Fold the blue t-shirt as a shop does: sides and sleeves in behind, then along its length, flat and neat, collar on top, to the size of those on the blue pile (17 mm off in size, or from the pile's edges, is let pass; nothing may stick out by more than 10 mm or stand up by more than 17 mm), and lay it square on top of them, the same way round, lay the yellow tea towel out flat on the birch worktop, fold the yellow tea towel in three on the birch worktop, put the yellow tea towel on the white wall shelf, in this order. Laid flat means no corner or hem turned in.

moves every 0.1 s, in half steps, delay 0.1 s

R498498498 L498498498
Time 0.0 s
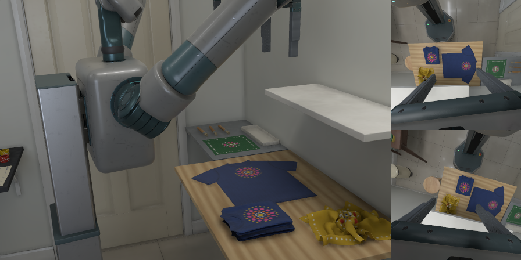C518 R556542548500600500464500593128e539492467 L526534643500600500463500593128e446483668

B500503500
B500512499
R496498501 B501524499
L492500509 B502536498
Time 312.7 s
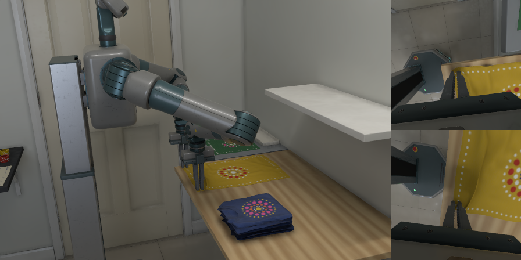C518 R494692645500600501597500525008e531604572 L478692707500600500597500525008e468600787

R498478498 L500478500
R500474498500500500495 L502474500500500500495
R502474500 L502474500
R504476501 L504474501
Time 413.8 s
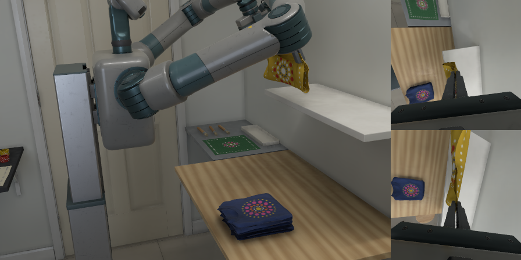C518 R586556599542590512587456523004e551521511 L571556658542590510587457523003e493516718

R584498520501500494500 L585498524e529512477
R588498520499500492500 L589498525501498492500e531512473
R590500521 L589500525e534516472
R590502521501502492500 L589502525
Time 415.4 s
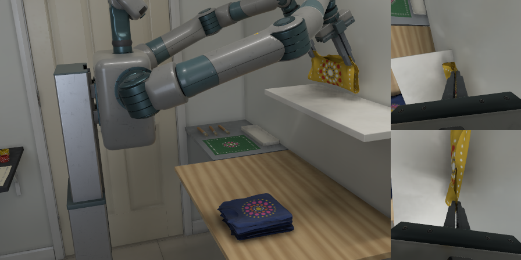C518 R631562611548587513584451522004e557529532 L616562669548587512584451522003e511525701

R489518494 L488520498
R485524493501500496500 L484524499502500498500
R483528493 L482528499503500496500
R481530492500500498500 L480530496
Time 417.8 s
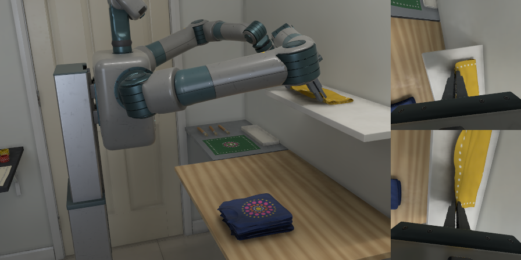C518 R606591604554583514580444521004e558543510 L590591662554583513580444521003e502537720

L492502501
R496502497
hold
hold
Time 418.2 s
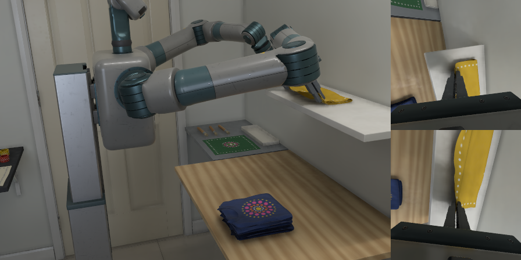C518 R605592604554583514580444521004e558543510 L589592662554583513580444521003e501537721

hold
hold
R496502497 L496502499
R493504495 L492504499
R491504494 L490504498
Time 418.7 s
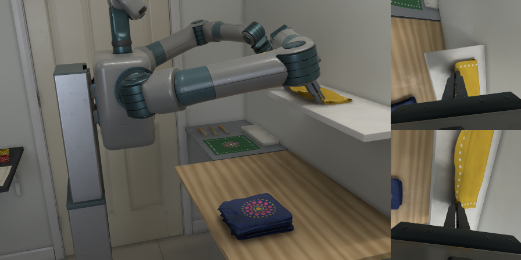C518 R604592604554583514580444521004e558543510 L589592662554583513580444521003e501537721

R491500494500500498510 L490500500500500500510
R492494497500500498508 L492496501500498500508
R492490497500500498512 L492492499500498500512
R490488498 L491488496
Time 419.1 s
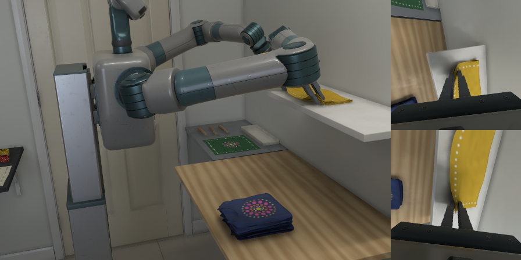C518 R603592603554583514580444521012e558543509 L588592662554583514580444521011e501537721

R488488498500500500521 L489486496500500500516
R484486497 L487484495
R482484497498500502503 L483486495
R482476497497500504500 L483476495500500502500e496482497
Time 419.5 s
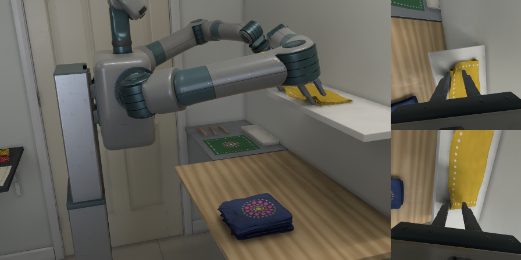C518 R602590603554583515580444521041e558542509 L587591662554583514580444522038e500536721

R482470497497500506503 L481470494499500506505
R483464495498500510500 L483462495498500510500
R485460495497500514500 L485460495497500514500
R491462496495502517500 L492460497495500515500
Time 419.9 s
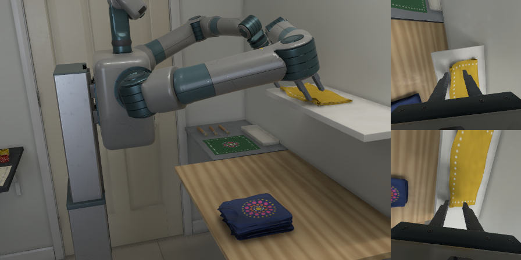C518 R599586602551585513582447522044e557539509 L584586661551585513582447522043e500533721

R498464500494502519496 L498466500494500519496
R504466503494500521500 L504468503494500521500
R509468504494500523500 L509468504494500523497
R513472505493500525500 L514472503493502525500
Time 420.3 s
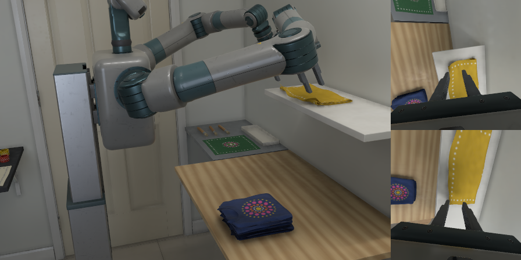C518 R599580602541591510588458523040e557535512 L584580661541591511588458523037e501529718

R516478503493500525494 L516478503493500525496
R518486503493500525500 L518484503493500525500
R517492505494500523496 L517492505493500525496
R517496505494500523500 L517496505494500523500
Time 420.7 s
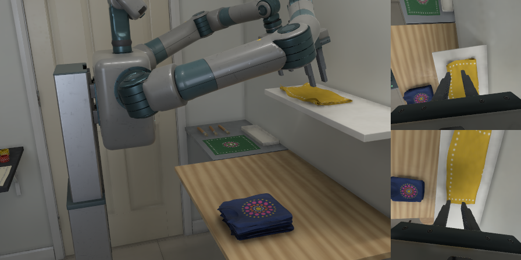C518 R602577603527596507593473524029e558533519 L587577662527596507593472524029e505528713

R517500505494500521496 L517500505494500521497
R518502503494500519500 L517502505494500519500
R516504503495500517500 L516506503497500518500
R514506503495500515500 L514506503497500516500
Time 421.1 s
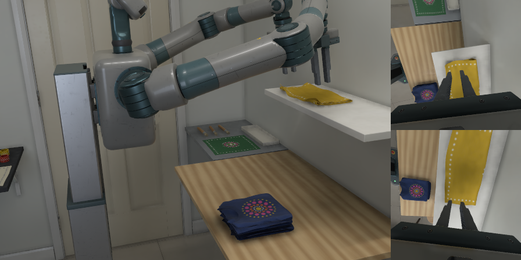C518 R606577604514599504596486525026e558533527 L591577663514599503596486525026e510529706

R509506504496500511500 L510506502498500512500
L506504503
R500500500500500502500 L500502500500500502497
L498498500500500500497
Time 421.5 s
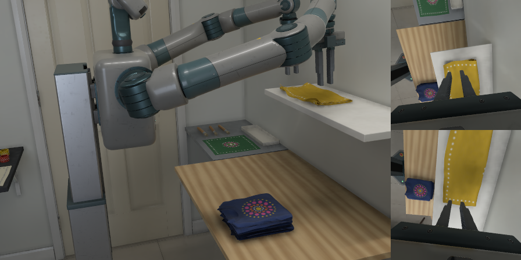C518 R608578604507600502597493525026e559534534 L593578663507600502597493525024e514530701

hold
hold
R498500500
hold
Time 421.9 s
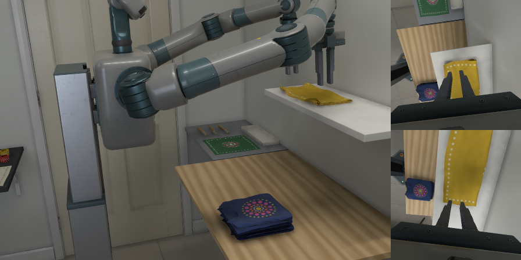C518 R608578604507600502597493525026e559534533 L593578663507600502597493525023e514530700

hold
hold
L496498499
hold
hold
R498496498
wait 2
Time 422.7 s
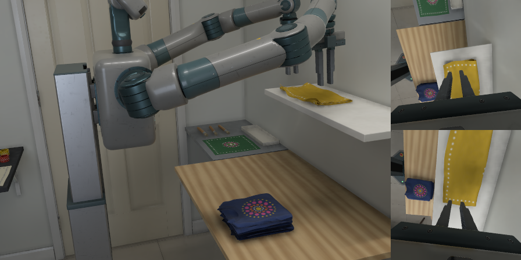C518 R608578604507600502597493525026e559534534 L593578663507600502597493525023e514530700

R496498497
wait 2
R496502499500500502497 L496502501
R496506499500500502495 L497504504500500502497
R496510499499500504500 L497510506499500504500
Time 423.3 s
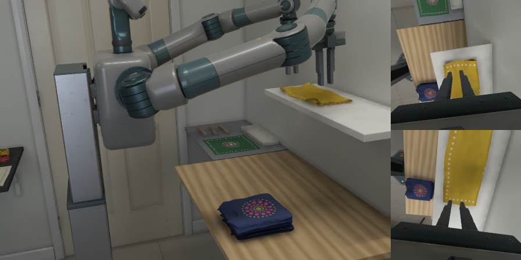C518 R608578604507600502597493525023e559534533 L593578663507600502597493525023e514530701

R496516497499500504500 L497516508499500506496e508506489
R496522497497500506497 L495522507499500506500e507512493
R497526495497500506494 L494526509499500506497e509516494
R496528497499500508500 L494530509497500508500e511522494
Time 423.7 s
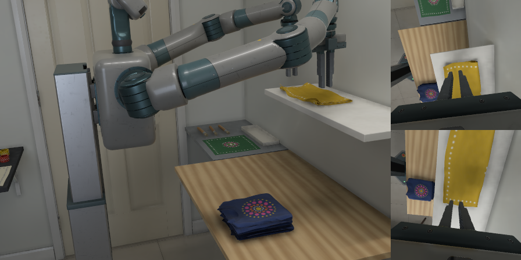C518 R608581604504600501597495525018e559535534 L593581664504600501597496525018e514531700

R496530497499500508500 L494532509497500508500
R496534497499500508500 L497534506497500508500
R494536497497500506500 L498534502499500506500
R494532499499500506500 L496532499
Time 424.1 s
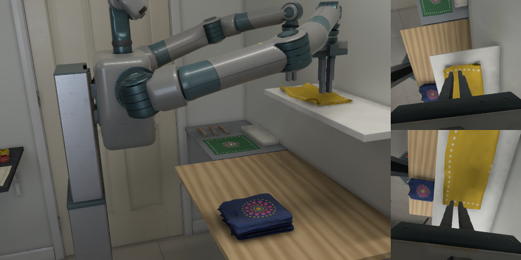C518 R608586604500600500597500525015e560539535 L592586666500600499597500525015e515534701

R494530499 L496530497499500504500
R496526499 L494526499
R496522497500500502500 L496522499
R498516498 L496516499500500502500
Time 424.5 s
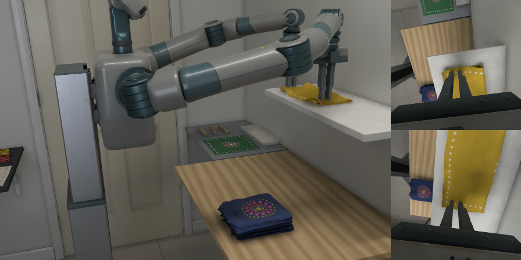C518 R607592603497600499597503525015e561542535 L592592666497600499597503525015e516538701

R496512499 L496512499
R496506499500500500497 L496506499500500500497
R496502499500500500496 L496502497500500500508
R496500499500500500493
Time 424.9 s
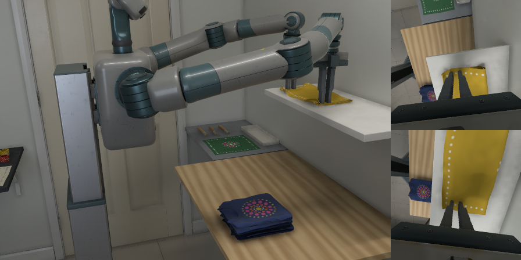C518 R608594603497600499597504525013e561543535 L592594666497600499597504525015e516539701

hold
R498500500500500500510 L498502500
hold
hold
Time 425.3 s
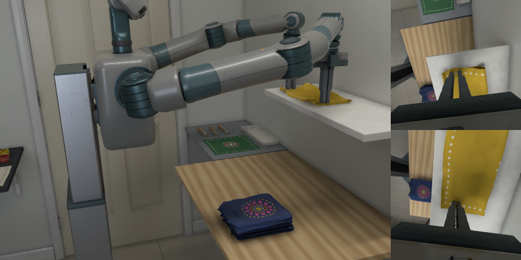C518 R607594603497600499597504525013e561543535 L592594666497600499597504525013e517539701

hold
R494500499500500500505 L492502499500500500505
R489500496500500500511 L488502498500500500511
R487500495 L486502497
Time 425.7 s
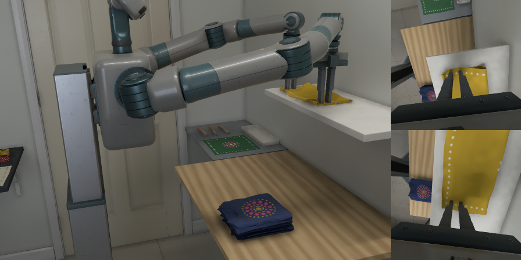C518 R607594603497600499597504525023e561543535 L592594666497600499597504525023e517539701

R487500495500500500507 L487502495500500500506
R488500498 L487502495
R488500498500500500506 L489502496500500500506
R489500496 L489502496
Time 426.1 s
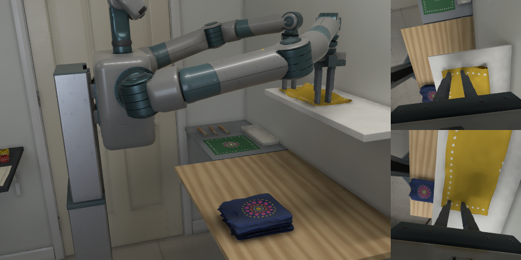C518 R605594603497600499597503525036e561543534 L590594665497600499597503525035e516539703

R489500496500500500506 L488502498500500502506
R489500496 L488502498
R491500496500500502504 L488502498500500502505
R491500496 L489502496
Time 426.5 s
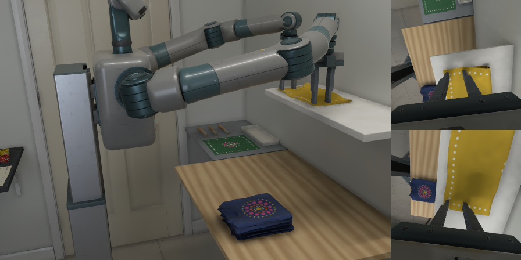C518 R604594603497600499597503525047e561543532 L589594665497600499597503525046e515539704

R491500496500500502504 L489502496500500500504
hold
hold
R494500499 L494500499500500502500
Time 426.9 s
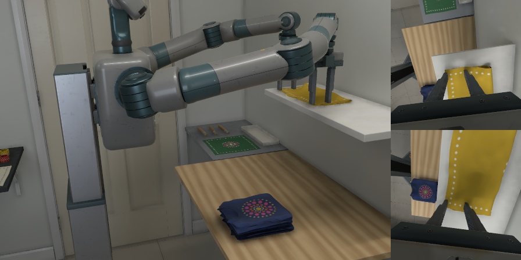C518 R603594602497600499597503525051e561543532 L588594665497600499597503525051e514539705

hold
hold
L496502499
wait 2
R496494499500500500500 L496496499
R496488499 L496488499500500500500
R496478499500500498500 L496478499500500498500
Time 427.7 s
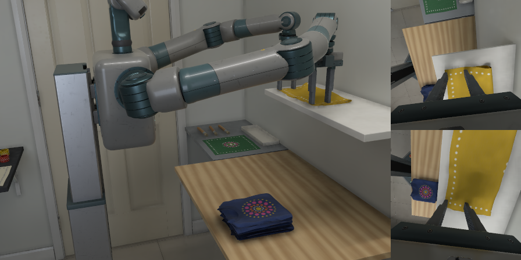C518 R603594602497600499597503525051e561543531 L588594665497600499597503525051e514539705

R496468499503500496503 L494468499501500496503
R494458499503500492500 L492460499501500494500e494474497
R492454497504500491504 L492454499503500492500e490474500
R491452496502500488500 L491452496504500489503e489470502
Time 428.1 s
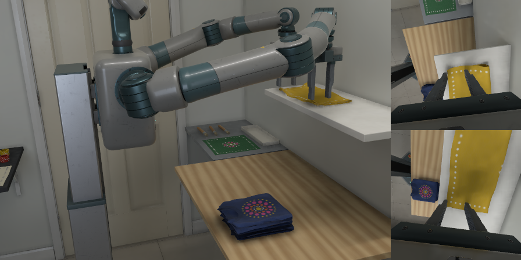C518 R603589602499600500597501525056e561541531 L587589665499600499597501525054e513537705

R491452496502500488503 L491452496505500487505
R491454496502500488500 L489456496503500486500
R488460498504500489500 L488460498502500488500
R488468498504500491500 L490468498501500492500
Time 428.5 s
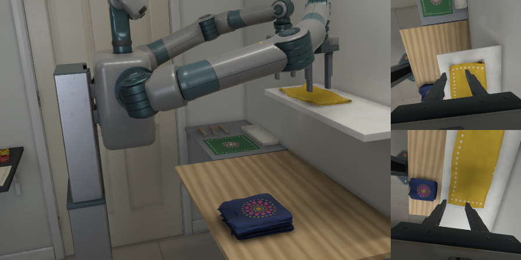C518 R602582602505600501597494525059e559536528 L586582664506600501597494525059e510531707

R490476498503500492500 L492474499501500494500
R494484497 L494484497501500496500
R496492497
hold
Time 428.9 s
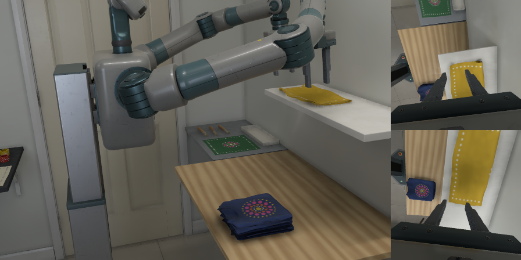C518 R600578602510599503596489525059e559534525 L585578664510599502596490525059e508529708

hold
R488494498500500500503 L488494498500500498503
R477488494500500498506 L477488494502500498507
R465480490501500496500e495484485 L465480491503500496500
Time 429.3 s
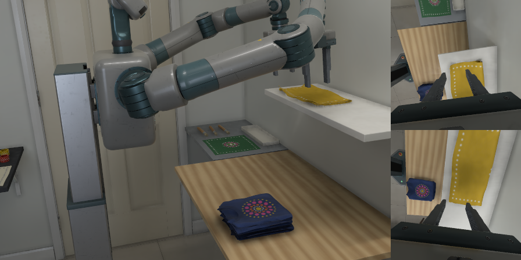C518 R600577601510599503596489525065e558534525 L584578664511599502596489525066e508529709

R454474487501500494505 L456474488501500494504
R446470484501500492500 L446470486501500494500
R438470484501500492506 L438470482501500492506
R430470483501500492500 L430470481501500492500e467478526
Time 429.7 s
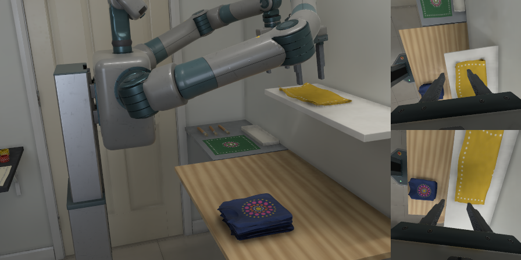C518 R593573599514599504596485525076e557531520 L577574662514599503596486525076e504527712

R424474480501500492505 L424472480501500492506
R419480477503500492500 L419478479501500492500
R415486476503500494505 L413486476501500494505
R413490476e484480465 L411492475
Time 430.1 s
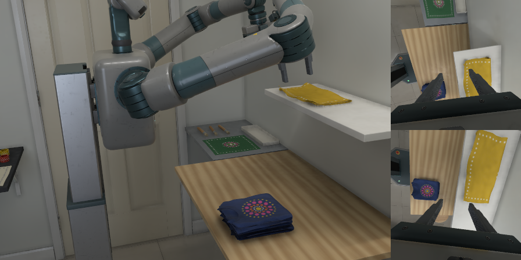C518 R580569596520598505595480525086e555528513 L565569659519598505595480525087e498523717

R411496475500500500505e478466465 L411496475500500500504
R413500476e477464469 L413500476
R413500476500500502504 L415500478500500502504
R419502477 L419502479
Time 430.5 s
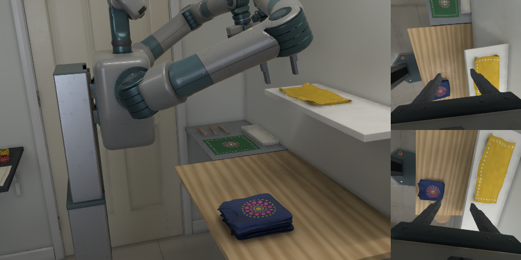C518 R566569593521598505594478525095e551523507 L551569655521598505594479525095e492521722

R424502480500500502503 L424502480500500502504e480488509
R432504481 L432502481
R440504483 L440502483
R450502487 L450504487
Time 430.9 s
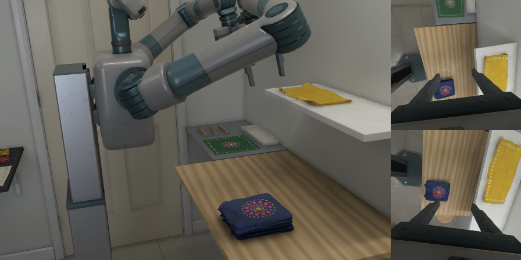C518 R554570589521598505595479524098e549520504 L538570652521598505594479525099e488519724

R459502490 L459502488
L473502493
R487500495500500500503
hold
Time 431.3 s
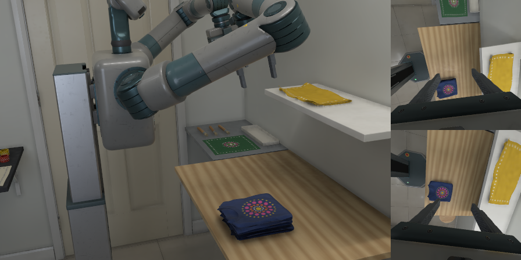C518 R548570588520598505595479524100e548519502 L532570651520598505594479525099e487518725

hold
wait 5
L498498498
L499498496
hold
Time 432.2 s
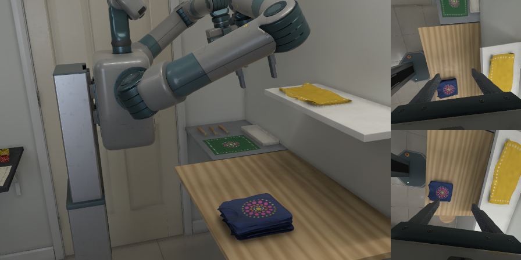C518 R548570588520598505595479524101e548519502 L532570650520598505595480525099e487518725

hold
hold
hold
hold
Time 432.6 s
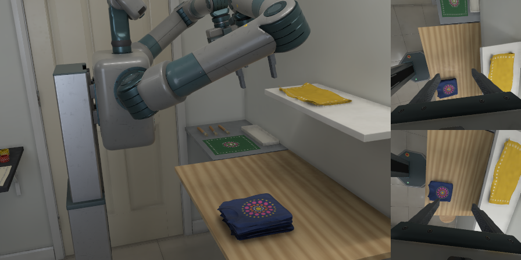C518 R548570588520598505595479524101e548519502 L532570650520598505595480525099e487517724

hold
hold
hold
hold
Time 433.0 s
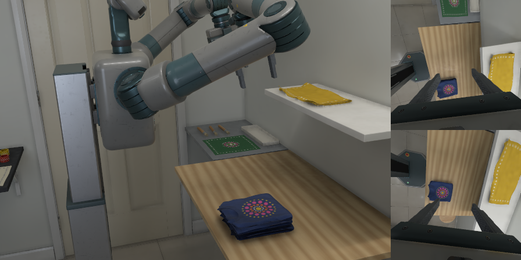C518 R548570588520598505595479524101e548519502 L532570650520598505595480525099e487517724

hold
hold
hold
hold
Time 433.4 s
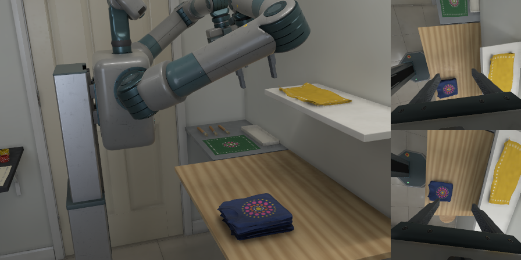C518 R548570588520598505595479524101e548519502 L532570650520598505595480525099e487517724

done
